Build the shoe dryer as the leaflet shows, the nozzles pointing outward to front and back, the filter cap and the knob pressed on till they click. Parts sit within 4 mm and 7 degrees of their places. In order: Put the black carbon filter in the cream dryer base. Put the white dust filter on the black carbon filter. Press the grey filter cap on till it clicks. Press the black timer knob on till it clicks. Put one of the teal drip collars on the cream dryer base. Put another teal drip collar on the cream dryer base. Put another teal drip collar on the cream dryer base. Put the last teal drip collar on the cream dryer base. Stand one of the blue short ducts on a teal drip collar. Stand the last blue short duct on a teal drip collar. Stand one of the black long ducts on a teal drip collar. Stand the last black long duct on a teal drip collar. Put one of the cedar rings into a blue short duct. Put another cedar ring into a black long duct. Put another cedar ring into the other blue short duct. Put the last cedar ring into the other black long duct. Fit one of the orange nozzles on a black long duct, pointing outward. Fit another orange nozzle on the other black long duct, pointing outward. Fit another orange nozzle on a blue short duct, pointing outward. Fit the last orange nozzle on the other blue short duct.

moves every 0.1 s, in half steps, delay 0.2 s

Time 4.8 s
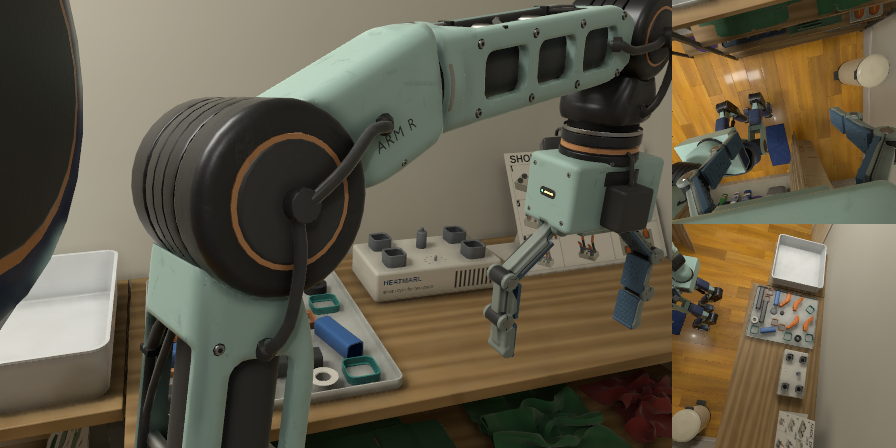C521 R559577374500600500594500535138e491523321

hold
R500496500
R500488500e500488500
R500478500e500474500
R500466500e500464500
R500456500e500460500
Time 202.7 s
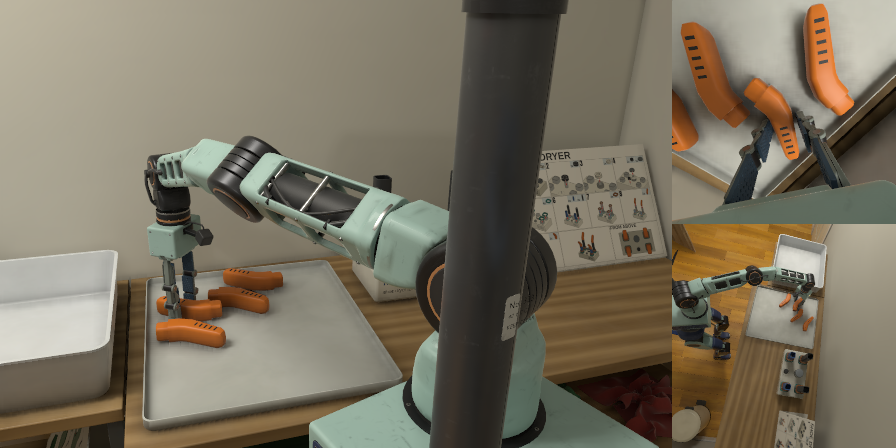C521 R426645514501600500467500405037e473558442

hold
hold
hold
R504478501502500500500
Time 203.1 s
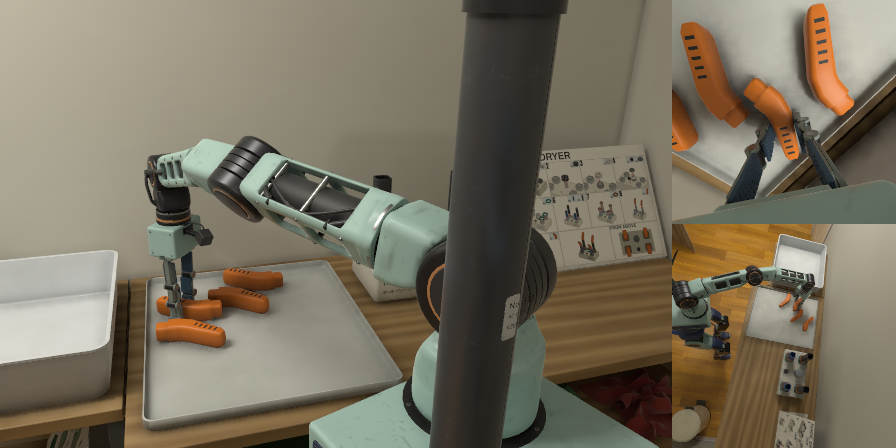C521 R426645514501600500467500405031e473558442

R509456504504502501500
R527434507508508502500
R547428511512514502500
R562424516517518505500
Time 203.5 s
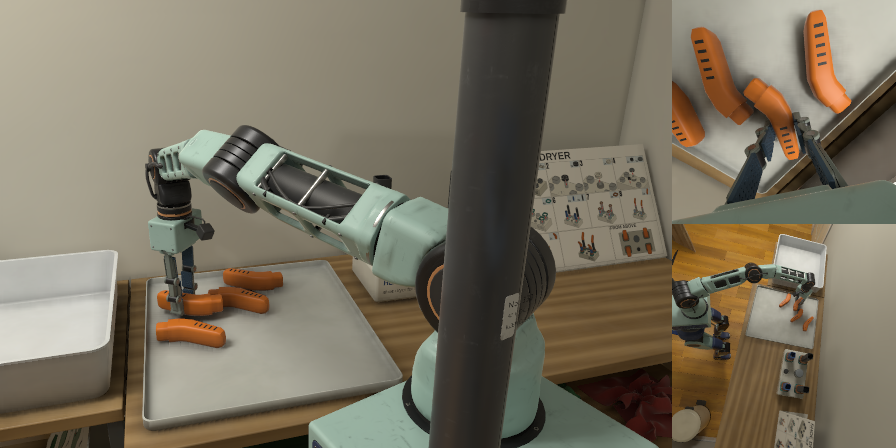C521 R427640515501600501467502406031e472552440

R574426519519520506500
R578432518519522506500
R580434520521522508500
R582434520520522510500
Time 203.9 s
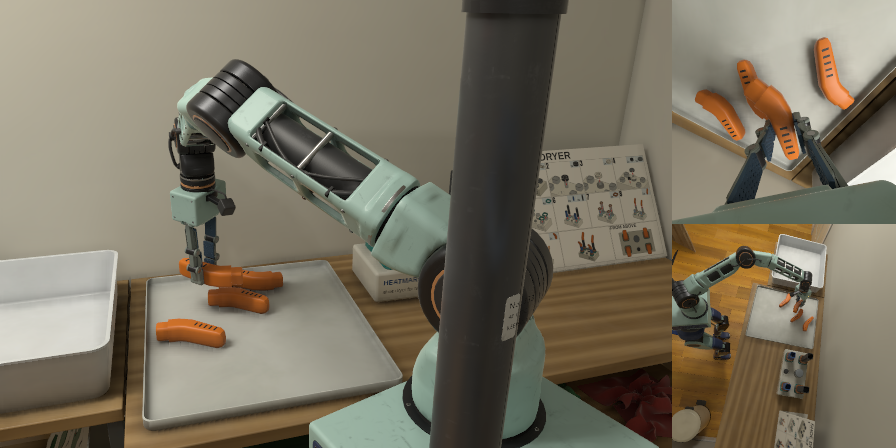C521 R440624518497599513455511411031e471529430

R582434520520522510500
R581434522520522512500
R581436522520522512500
R585436523520522514500
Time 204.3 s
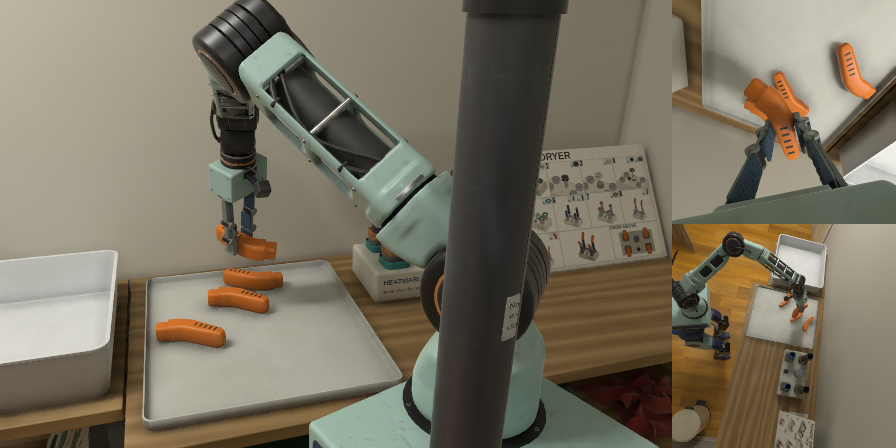C521 R456612522493596528441519421031e477512420

R583438523519522516500
R585440523519522516500
R585442523519520518500
R587444523518520520500
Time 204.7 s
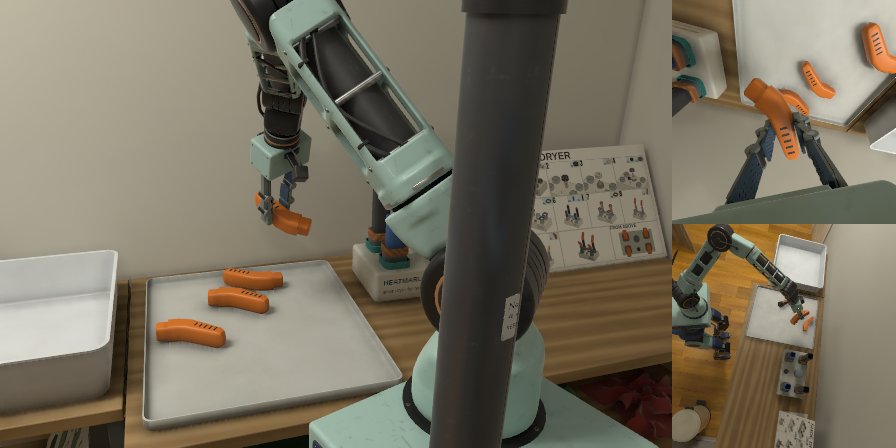C521 R474598526488589544427522435031e488498415

R589448524520520520500
R589452524520520522500
R589456522520518524500
R589462522518518524500
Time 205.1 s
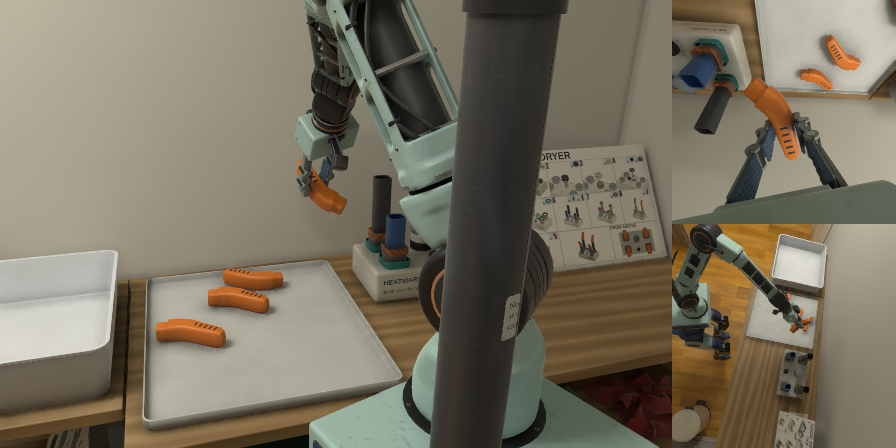C521 R495584532484578561414519453031e505487412

R587466521518516524500e577484501
R587470523519516526500e558492505
R589472524519514526500
R591476524519514526500
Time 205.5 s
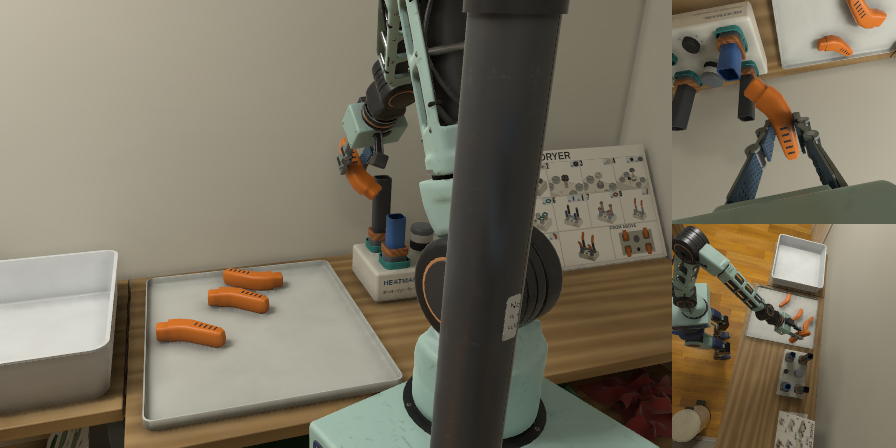C521 R515576536480565573406508467031e524481412

R591480524519514528500
R591484524519512528500
R593488525518512530500
R593490525518510530500
